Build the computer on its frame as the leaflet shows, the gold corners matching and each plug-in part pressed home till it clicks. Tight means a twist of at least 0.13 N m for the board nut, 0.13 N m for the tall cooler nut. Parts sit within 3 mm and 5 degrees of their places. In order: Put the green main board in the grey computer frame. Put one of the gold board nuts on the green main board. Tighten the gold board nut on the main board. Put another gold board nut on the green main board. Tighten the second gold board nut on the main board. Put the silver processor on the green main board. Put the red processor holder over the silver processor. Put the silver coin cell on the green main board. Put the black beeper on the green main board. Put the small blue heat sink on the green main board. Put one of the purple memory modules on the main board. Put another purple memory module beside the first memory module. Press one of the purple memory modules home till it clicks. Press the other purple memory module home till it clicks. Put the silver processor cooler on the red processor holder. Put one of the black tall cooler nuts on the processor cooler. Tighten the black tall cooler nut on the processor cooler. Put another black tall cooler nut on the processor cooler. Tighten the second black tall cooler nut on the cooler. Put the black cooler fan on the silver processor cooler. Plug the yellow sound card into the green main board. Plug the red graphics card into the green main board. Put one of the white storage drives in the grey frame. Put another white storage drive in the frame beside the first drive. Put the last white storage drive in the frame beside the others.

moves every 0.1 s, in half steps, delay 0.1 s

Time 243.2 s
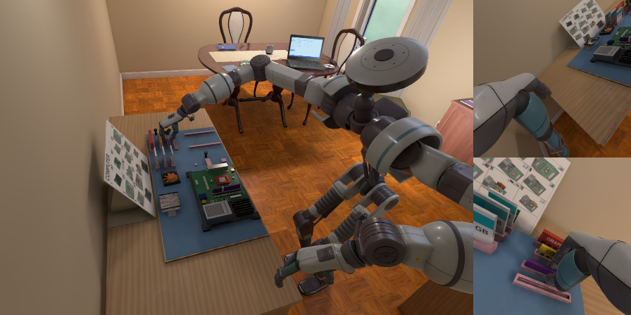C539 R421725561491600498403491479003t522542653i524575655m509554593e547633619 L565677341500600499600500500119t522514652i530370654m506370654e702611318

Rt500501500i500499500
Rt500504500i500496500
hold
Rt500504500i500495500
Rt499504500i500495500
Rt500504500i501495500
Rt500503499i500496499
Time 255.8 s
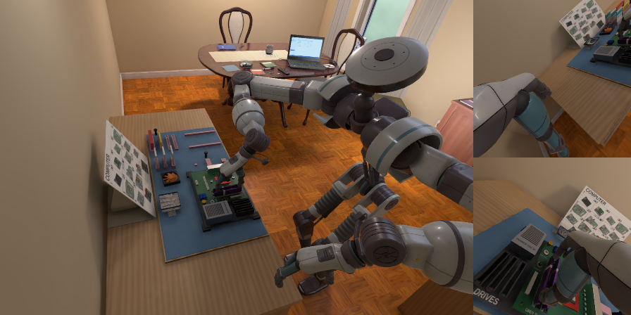C539 R510714462500600500406499465056t521506653i521610655m509554593e522646587 L565677341500600499600500500119t522514652i530370654m506370654e702611318

R499514503
R499520503
R499526506
Ri500501500
hold
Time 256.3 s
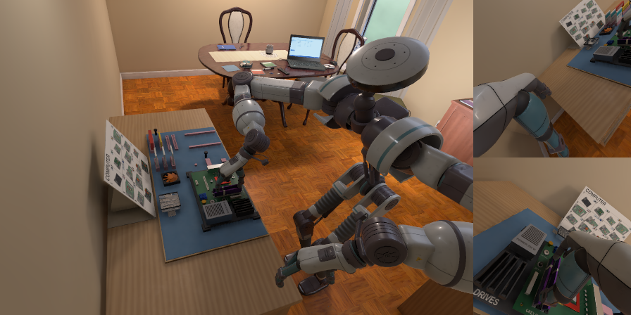C539 R510714462499600499406499465057t522505653i521610655m509554593e523646587 L565676341500600499600500500119t522514652i530370654m506370654e702611318

R498526504t500500501
hold
Rt499500501
R499530506
R499536506i500502500
R499542506502502496500t499500500
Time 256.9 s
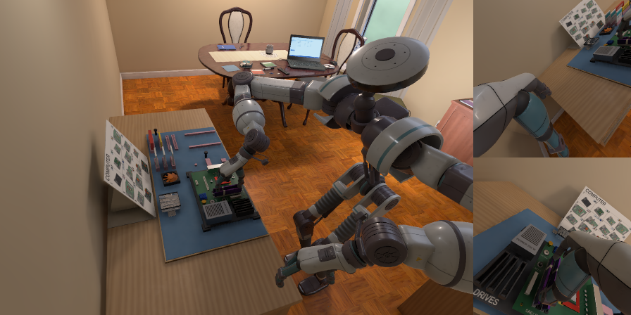C539 R510714462499600499406498465057t522505654i521610655m509554593e523647587 L565676341500600499600500500119t522514652i530370654m506370654e702611318

R497546507
R498548508
R498552508
hold
hold
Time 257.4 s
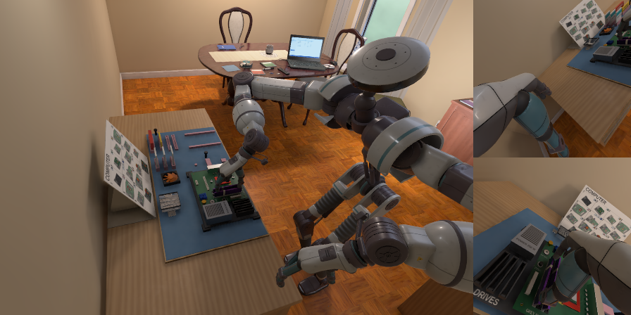C539 R510714462500600498406499466057t521505653i521611654m509554593e523647588 L566676341500600499600500500119t522514652i530370654m506370654e702611318

hold
R499544506t499500499
R500532504e498506497
R499524503e497500495
R498514501
R500504500t500500501
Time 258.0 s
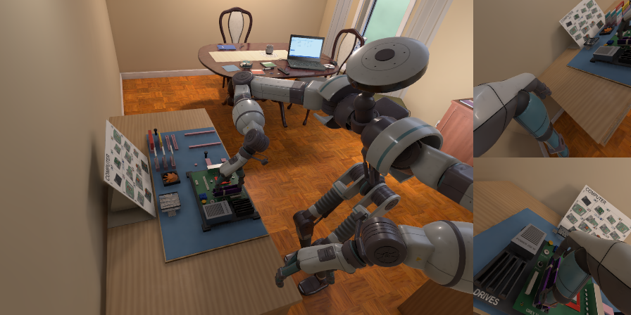C539 R510714462500600499406499466057t521505652i521611654m509554593e522646587 L565676341500600499600500500119t522514652i530370654m506370654e702611318

R500496500
R500492500
R500488500
Ri500499500
hold
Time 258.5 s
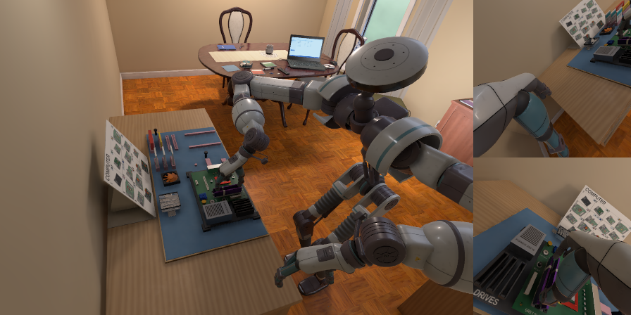C539 R510712462500600500406500466057t521505653i521612655m509554593e522645587 L565676341500600499600500500119t522514652i530370654m506370654e702611318

hold
hold
R495502510
R492500522
R493500526
R494502523
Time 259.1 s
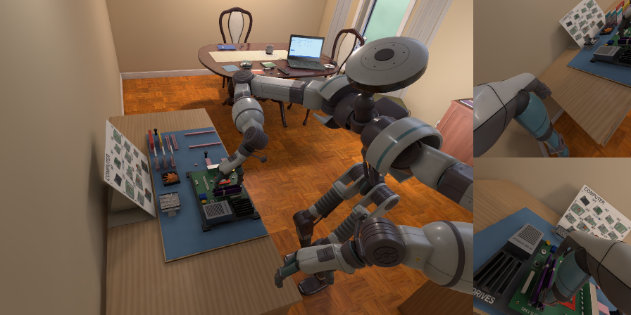C539 R509712465500600500406500466057t521505653i521611655m509554593e524645590 L565676341500600499600500500119t522514652i530370654m506370654e702611318

R496502512
hold
hold
hold
R500506500
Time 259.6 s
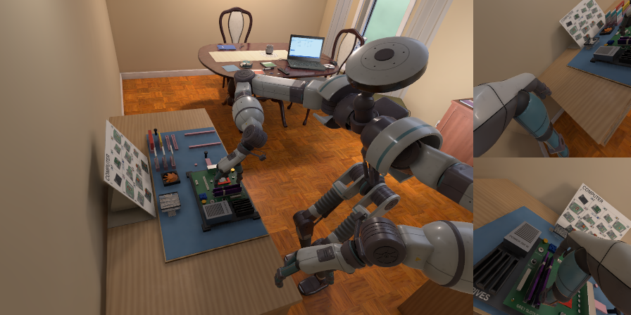C539 R509712467500600500406500466057t521505653i521611655m509554593e525645592 L565677341500600499600500500119t522514652i530370654m506370654e702611318

R498510501
R498510501
R500508500
R500510500e499498498
R501514502
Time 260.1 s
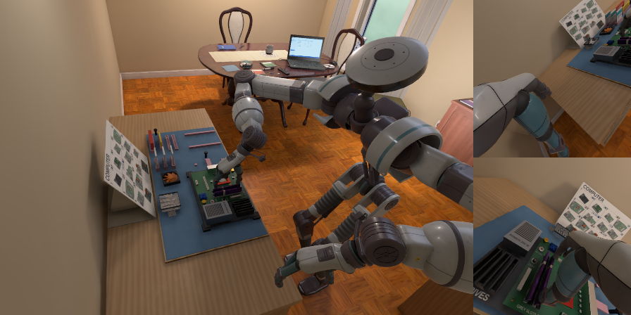C539 R508714467500600499406500466057t521505653i521611655m509554593e525645592 L565676341500600499600500500119t522514652i530370654m506370654e702611318

R498520504
R499526506
R499532506
R499538506t500501500
R498544508
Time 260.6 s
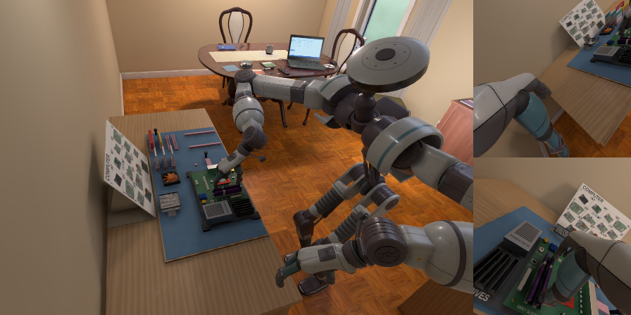C539 R508714467500600499406499466058t521504653i521611654m509554593e525645592 L565676341500600499600500500119t522514652i530370654m506370654e702611318

R498546508
R498550508t500502500
R498554508
hold
Rt499503501i500500501
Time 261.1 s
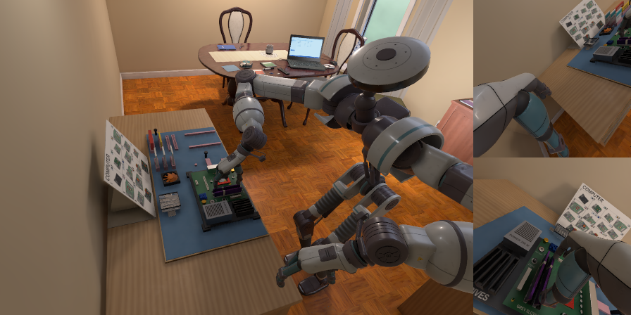C539 R508714467500600498406499465058t522504653i521611654m509554593e526646593 L566676341500600499600500500119t522514652i530370654m506370654e702611318

hold
R497554507504502500500
hold
hold
R499544506t500503501
R499534506t500504501
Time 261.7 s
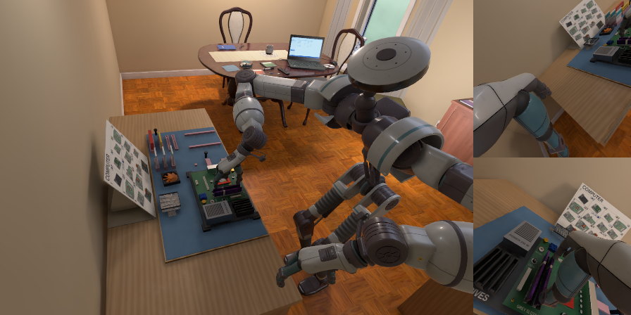C539 R508714467500600498406499466058t521504653i521611655m509554593e526646593 L566676341500600499600500500119t522514652i530370654m506370654e702611318

R499524503
R498516501t500507500i501495500m500500499e496500493
R500506500t500516500i501485500m500500496e495494492
R500498500t501528498i502473499
R500494500t501528498i502471498m500500496
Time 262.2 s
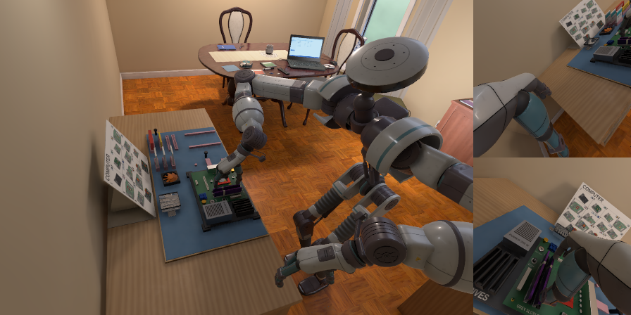C539 R508714467500600499406500466046t521513654i522604655m509554590e525645592 L565676341500600499600500500119t522514652i530370654m506370654e702611318

R500492500t501509499i501490499m500500496
R500492500t499486501i498513501m500500503
Rt499479501i498520501m500499505
Rt499481500i498518500m500500506
Rt500486500i500513500
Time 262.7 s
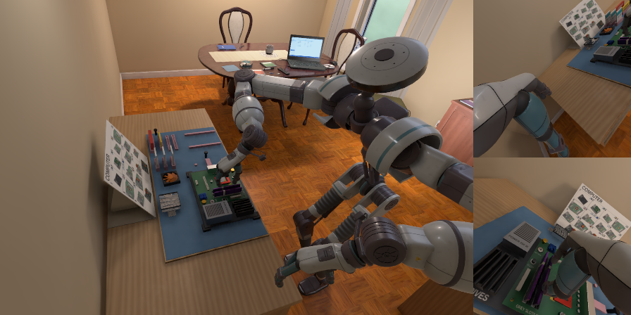C539 R508712467500600500406500466041t521516653i522600655m509554591e525644592 L565676341500600499600500500119t522514652i530370654m506370654e702611318

Ri500508500
hold
hold
R502492499
R502486499
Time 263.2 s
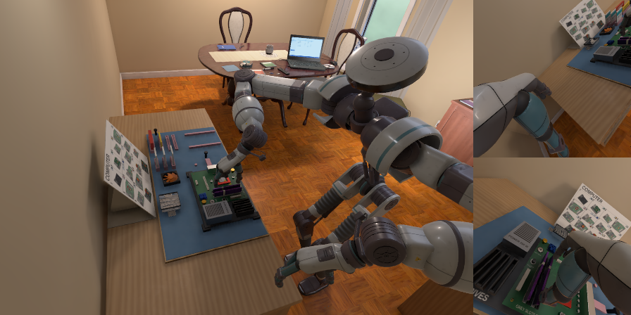C539 R508712467500600500406500466057t521505653i521610655m509554593e525644592 L565676341500600499600500500119t522514652i530370654m506370654e702611318

R500488500
hold
hold
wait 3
Rt500498500i501503500m500500504
Rt500492501i505510501m499505526
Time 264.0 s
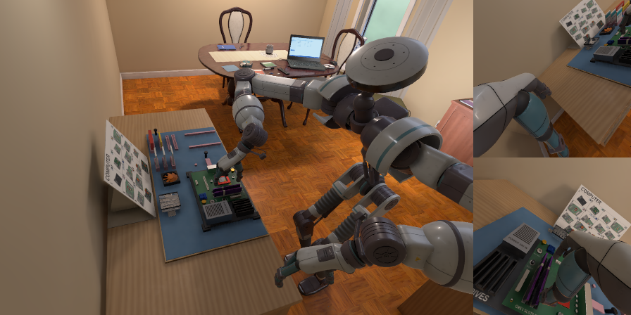C539 R508710467500600500406500466057t521505653i521610655m509554593e525643592 L565676341500600499600500500119t522514652i530370654m506370654e702611318

Rt500486500i507512501m498531551
Rt500485498i508512499m498559552
Rt500490498i508509498m499568533
Rm503543510
Rm503523501
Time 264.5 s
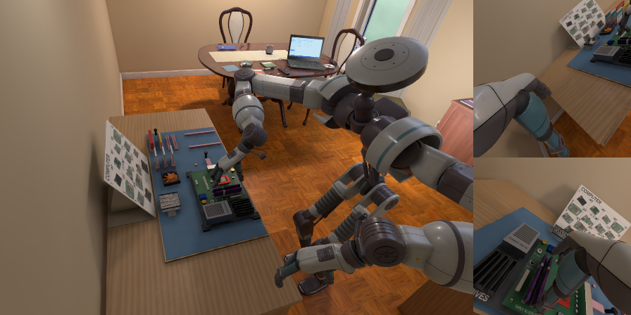C539 R508710467500600500406500466113t521488652i532624655m506617655e525643592 L565676341500600499600500500119t522514652i530370654m506370654e702611318

hold
R497500499t500502501i500501500m501497500
R485494495t500505501i500497500m500492500
R464488488t500508501i500493500m500490500
R431484478i500497500m500496500e486484483
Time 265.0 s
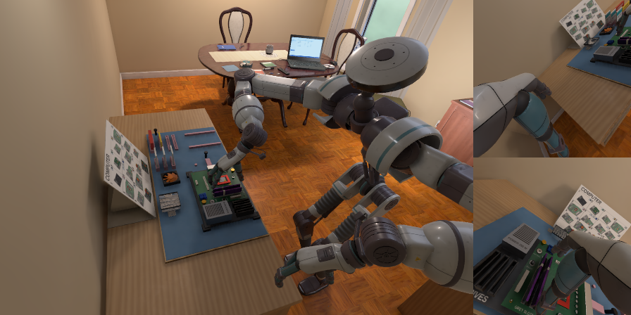C539 R506709466500600500406500466113t521489653i533624655m509623655e524643591 L565676341500600499600500500119t522514652i530370654m506370654e702611318

R404484469i500497500m500497500e480484470
R389484465i500498500e478488466
R386490464e477492460
R386496464t500500499e476496456
R386504464t500501500i500501500m500498500e477500453
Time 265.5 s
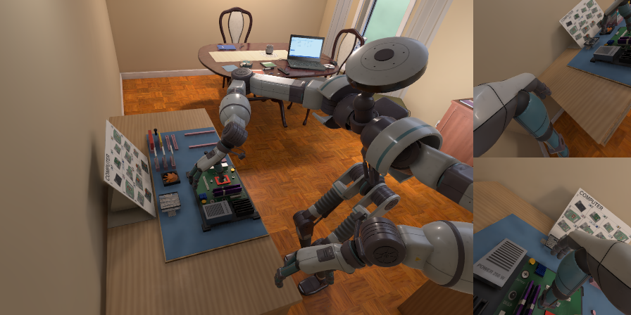C539 R481706458501600500406501466103t521496653i533618655m509619655e519640581 L565677341500600499600500500119t522514652i530370654m506370654e702612318

R386518464t500512502i500496501m500493500e477510446
R389532465t500501500i500502500m500499500e478516443
R398546468t500510501i500496500m500496500e481522445
R413552473t500496499i501501499m500504500e485522450
R438548481
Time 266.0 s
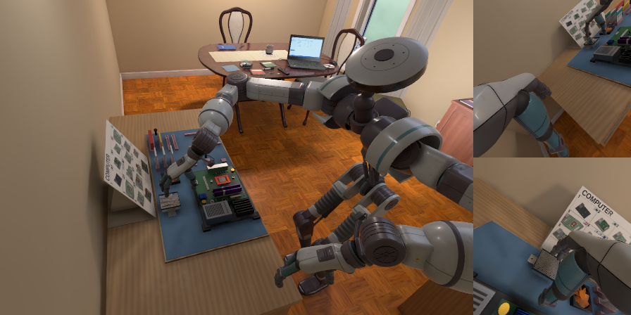C539 R453713449501600500406501466092t521503654i533616655m509614655e513643567 L565677341500600499600500500119t522514652i530370654m506370654e702611318

R462538489t500494499
R482518495
hold
hold
hold
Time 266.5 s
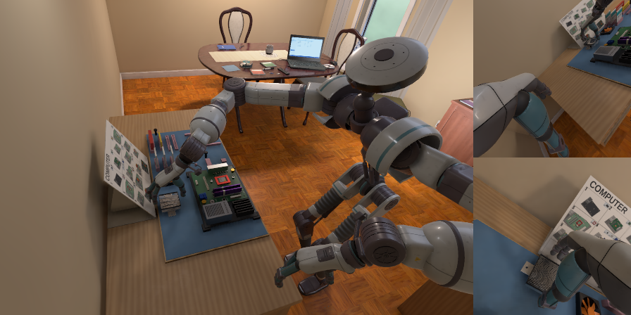C539 R446719447500600500406500466100t521498653i534618655m509618655e512646563 L565676341500600499600500500119t522514652i530370654m506370654e702611318

R502512499
R500524500
R501526502
R500516500
R500510500
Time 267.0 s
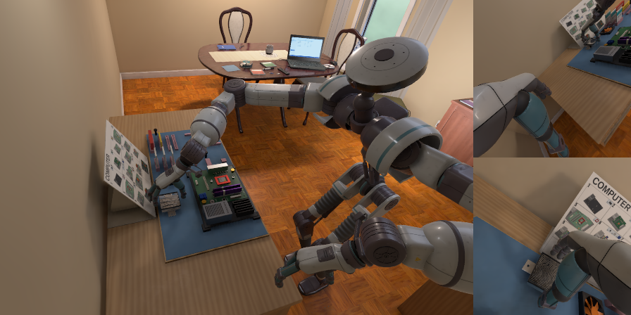C539 R446723447500600500406500466100t521498653i534618655m509618655e513648563 L565677341500600499600500500119t522514652i530370654m506370654e702611318

R500506500
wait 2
Rt500501500i500499500m500499500
Rt500504500i500496500m500495500
Ri500496500
Rt500504500i500496500m500495500
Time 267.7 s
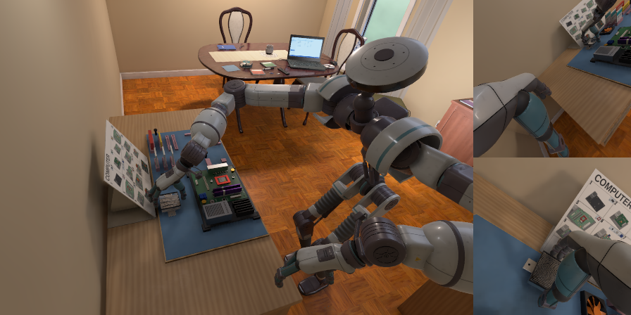C539 R446724447500600500406500466095t521500653i534615655m509615655e513648563 L565677341500600499600500500119t522514652i530370654m506370654e702611318

Rt500504500i500496500m500495500
Ri500496500m500495500
Rt500503500i500495500m500495500
Rt500504500i500495500m500500499
Ri500495500m500501500
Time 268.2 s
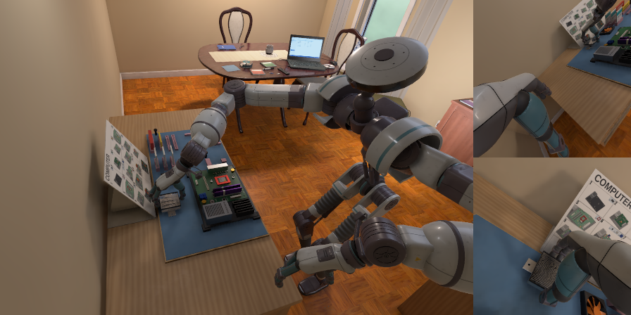C539 R446724447500600500406500466084t521505653i534609655m509609655e513648563 L565677341500600499600500500119t522514652i530370654m506370654e702611318

R502500499t500504500i500498500m500497500
Rt501515500i499493500m500491499
Rt502526499i499487500m500486498
R500500500t502530498i499485500m500486498
Rt502531497i499483499m500484498
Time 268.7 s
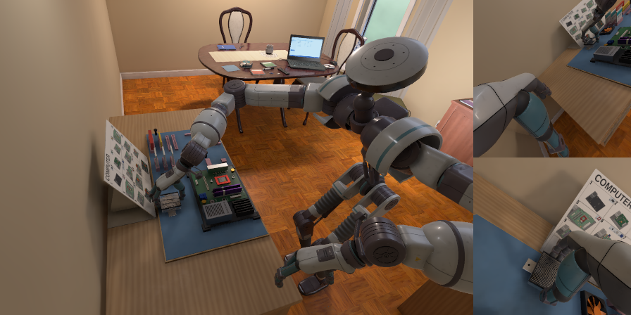C539 R446724447500600500406500466079t522508654i534607655m509607654e513648563 L565677341500600499600500500119t522514652i530370654m506370654e702611318

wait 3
R500494500
R503484501500498500500
R513472509500490500500
R528460518498478501500e510474541
R552448536500458500500e522462574
R575440549500442500500e534458597
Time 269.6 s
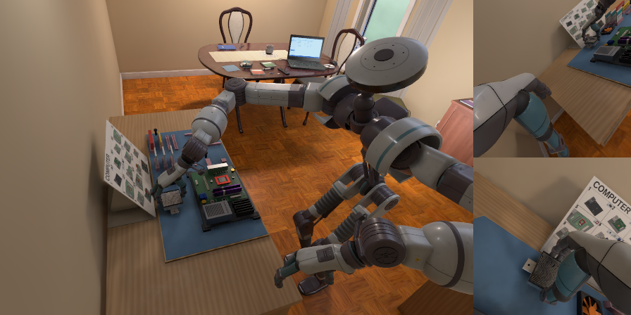C539 R450718449499600500410499456079t522508654i534607655m509607654e515644571 L564677341500600499600500500119t522514652i530370654m506370654e702611318

R586440559499432498500e543460603
R588446560499430498500e546464597
R586456556499430498500e545472585
R586470556501432497500e544484572
R586478556500432496500e543494563
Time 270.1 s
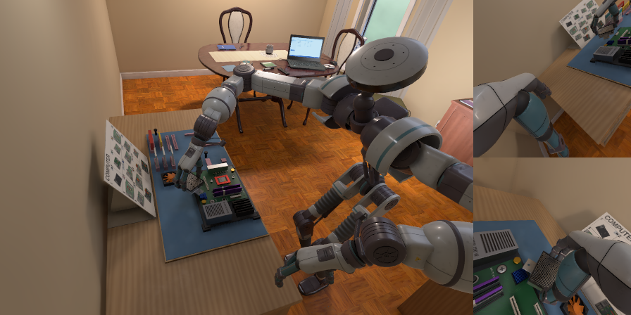C539 R471705464498600500450499413079t522508654i534607655m509607654e526636595 L565677341500600499600500500119t522514652i530370654m506370654e702611318

R587488558500430496500e539502553
R587502558501430497500e536506548
R585508554501432497500e530506540
R579518552501438497500
R569524544501446497500
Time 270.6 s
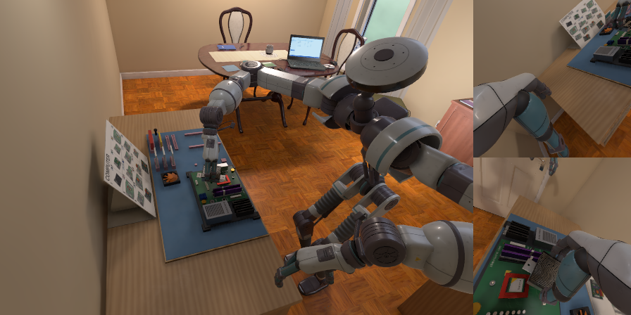C539 R493704478498600500508500400079t522508654i534607655m509607654e535637607 L565677341500600499600500500119t522514652i530370654m506370654e702612318

R549530532501460497500
R531528518502474496500
R513518509502488496500
hold
hold
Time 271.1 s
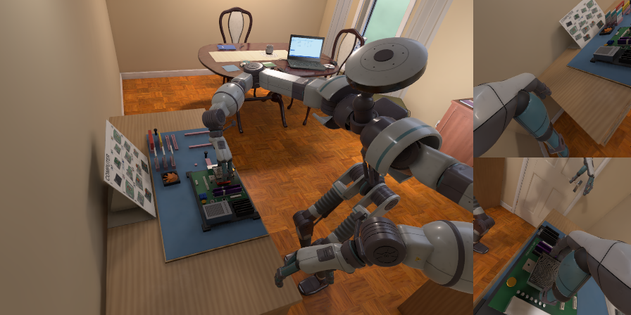C539 R502710484499600500534500406079t522508654i534607655m509607654e537640609 L565677341500600499600500500119t522514652i530370654m506370654e702612318

R503498501
R503500501
R500504500
R499508498501500502500
R500508500
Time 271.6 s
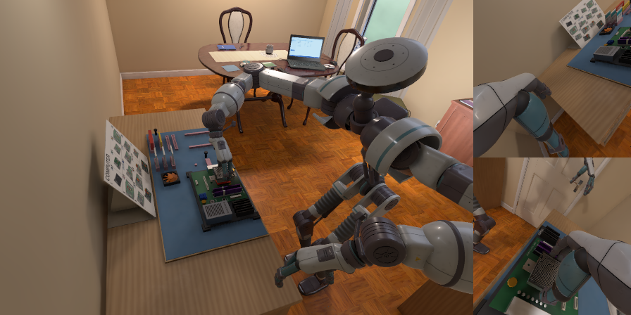C539 R502711484499600500533500406079t522508654i534607655m509607654e537640609 L565677341500600499600500500119t522514652i530370654m506370654e702612318

R500506500
R500506500
R500506500
R500506500
R500506500
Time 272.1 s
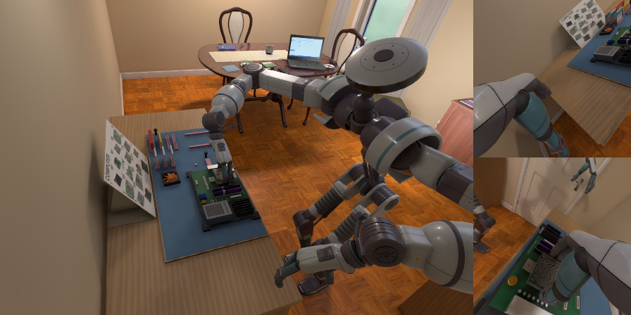C539 R502713484499600500533501406079t522508654i534607655m509607654e537641608 L565677341500600499600500500119t522514652i530370654m506370654e702612318

R500506500
R500506500
R500506500
R500506500
hold
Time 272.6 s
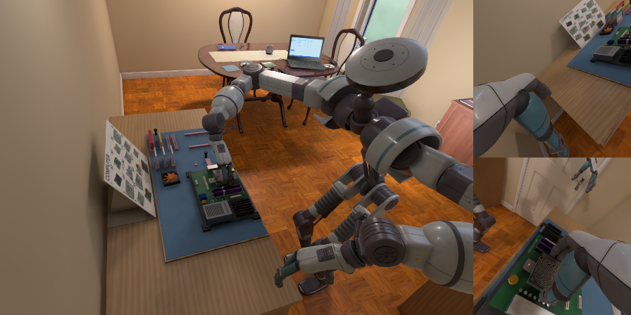C539 R502715484499600500533501406079t522508654i534607655m509607654e537642608 L565677341500600499600500500119t522514652i530370654m506370654e702612318

hold
R500502500t500516499i499492500m499492499
Rt501500500i500500501m500499500
Rt500499500i500501500m500501500
hold
Ri500501499m500501500
Rt500500501i500501500m500501500
Rt500498500i500503500m500503500
Rt500498500m500503500
R500496500
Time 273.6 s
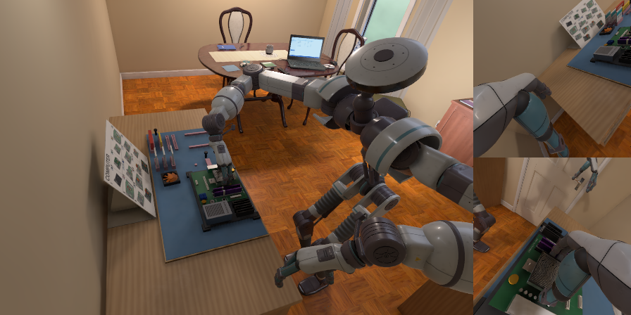C539 R502716484499600500533501406087t522504654i534611655m509611654e537642608 L565677341500600499600500500119t522514652i530370654m506370654e702612318

R500486500t500501500i500501500
R500472500t500501500e501486502
R500458500e502482503
R502460499e500484500
Re500494500
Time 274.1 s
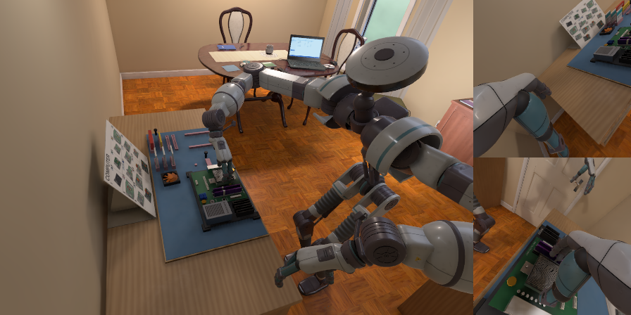C539 R502708484498600500533501406088t522504654i534612655m509612654e537639609 L565677341500600499600500500119t522514652i530370654m506370654e702611318

R500496500
hold
hold
Rt500499500i499501500m500499500
Rt499495500i496506501m498486498
Rt499489500i492512500m497462480
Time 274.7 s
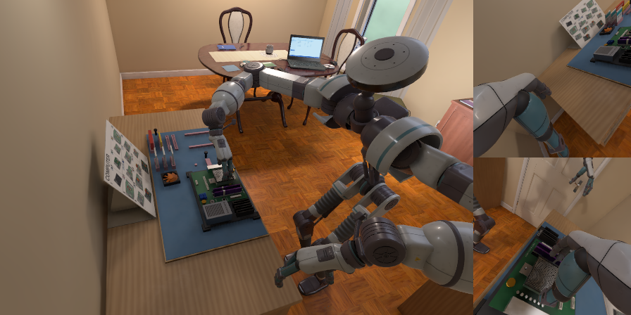C539 R502708484499600500533501406088t522504654i534613655m509611654e537639609 L565677341500600499600500500119t522514652i530370654m506370654e702611318

Rt500486499i492514499m499447453
Rt501488498i492510497m501461446
Ri495505498m502482462
hold
Rm500499494
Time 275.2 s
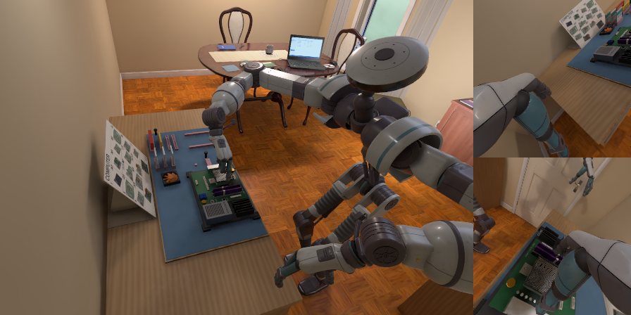C539 R502708484499600500533501406084t522487652i522629653m508555597e537639609 L565677341500600499600500500119t522514652i530370654m506370654e702611318

Rt500499500
R499500503t499508501i499491502
R497498509500502500500t499511501i499487502
R490498521500504500500t500514501i500486501
R482496538500508500500t500511500i500488500
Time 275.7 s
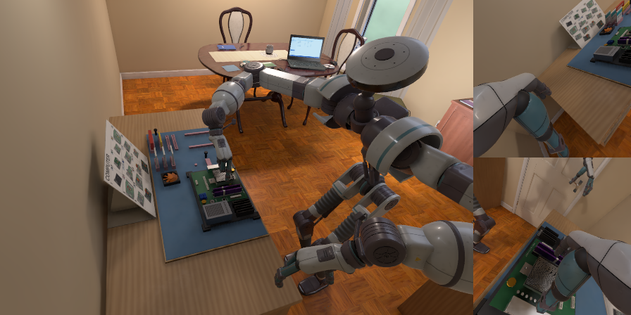C539 R502708485499600500533501405071t521495653i521619655m508555593e538639610 L565677341500600499600500500119t522514652i530370654m506370654e702611318

R474496552500510500500t500511500i500490500
R471496559500512500500t500511500i500490498
R470498560500512500500t500510497i500489492e533490533
R469500558500512500500t502511490i502489487e531490530
R470502557500512500500t503511483i503491483e530494528
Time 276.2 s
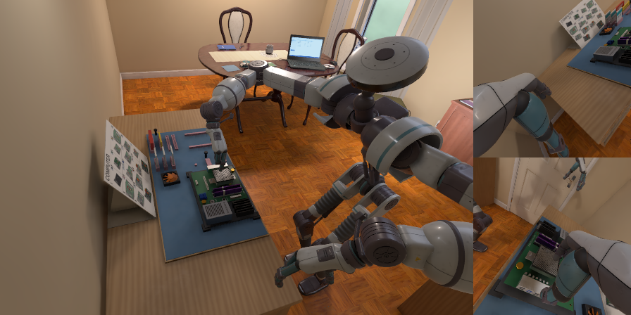C539 R495707499499600500524500403044t521513652i522600649m508555593e546637618 L565676341500600499600500500119t522514652i530370654m506370654e702611318

R471506559500512500500t502509484i502492489e528494525
R471508559500512500500t501507489i502491494
R471512559500512500500t500508496i501490499
R471520559502512499500t500509499i501495500
R469520558502514499500t500508500i501495500
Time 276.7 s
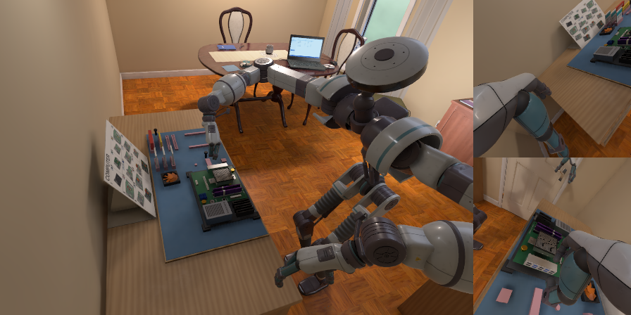C539 R487709514499600500513500401022t524528634i525585635m508555593e553637624 L565676341500600499600500500119t522514652i530370654m506370654e702611318

R470520557500512500500i500496500
R471524559500512500500t500500499
R471526559500512500500t500500499i500498500
R474528552500512500500t500502500
R479528545500510500500t500500501
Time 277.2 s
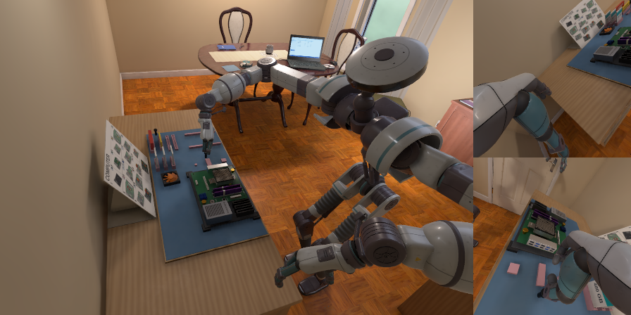C539 R479715529500600500502500400014t524533633i526580635m508554593e558637628 L565677341500600499600500500119t522514652i530370654m506370654e702611318

R485524531t500501500i500497499m500500499
R490520518501504502500t500501500i500500499m500500501
Rt500502499i500499499m501500500
Rt500502500i500501501m500500501
R500500500t500501500i500501501
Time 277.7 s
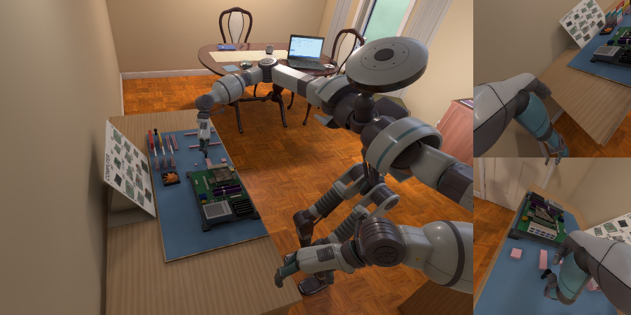C539 R476720535500600500497500400011t524535633i526579634m509554593e559638628 L565677341500600499600500500119t522514652i530370654m506370654e702611318

hold
R500504500
R500512500
R502520499e496498498
R502520499
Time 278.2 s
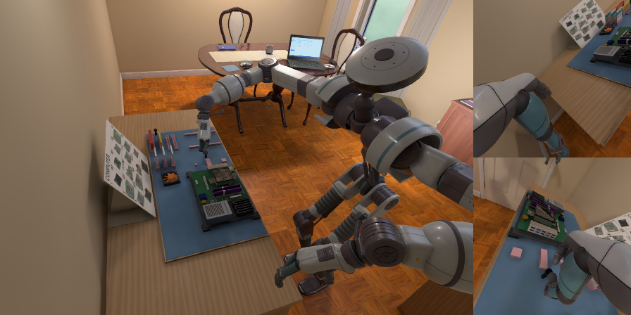C539 R477722535500600500497500400011t524536633i526580635m508554593e559638628 L565677341500600499600500500119t522514652i530370654m506370654e702611318

R500514500
R500510500
R500506500
hold
hold
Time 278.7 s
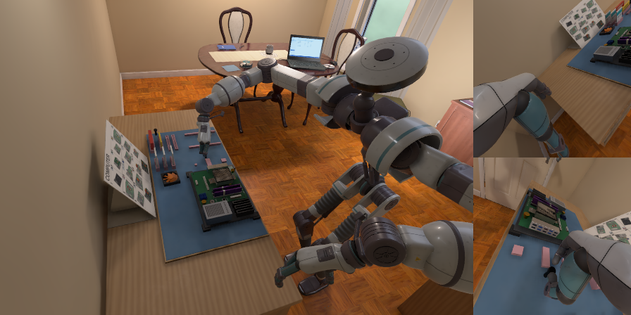C539 R477725535500600500497500400011t524536633i526580635m508554593e558638628 L565677341500600499600500500119t522514652i530370654m506370654e702611318

Ri500499500
Rt500503500i500496500
Rt500504500i500495500
Rt500504500i501495500
Rt500503500i501495500
Rt500502500i501495500
Rt500499500i500498500
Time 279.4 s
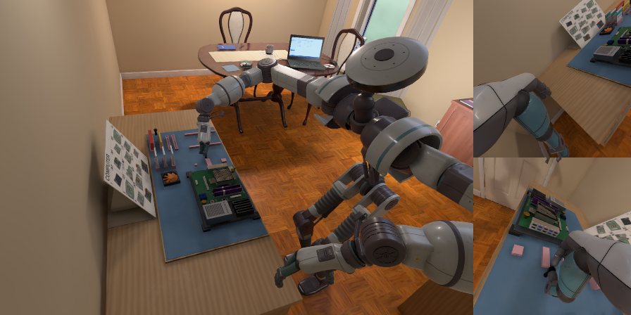C539 R477725535500600500497500400004t524540634i527574636m508554593e558638628 L565677341500600499600500500119t522514652i530370654m506370654e702611318

Rt500501498i500498498m500500499
Rt501504497i501496497m500500496
Rt501507497i501495497
Rm500500496
Rt501508497i501493497m500500496
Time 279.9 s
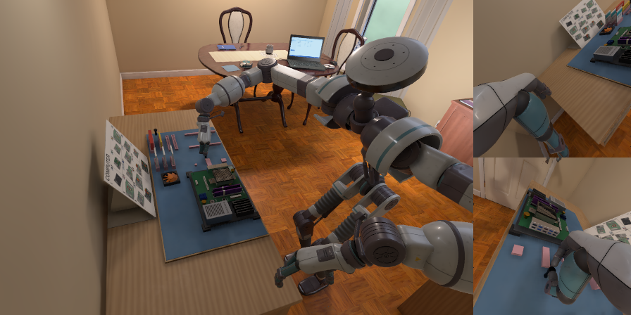C539 R477725535500600500497500400004t524539633i527573635m508554589e558638628 L565677341500600499600500500119t522514652i530370654m506370654e702611318

Rm500500496
Rm501500496
Rm501500496
hold
Rm500500496
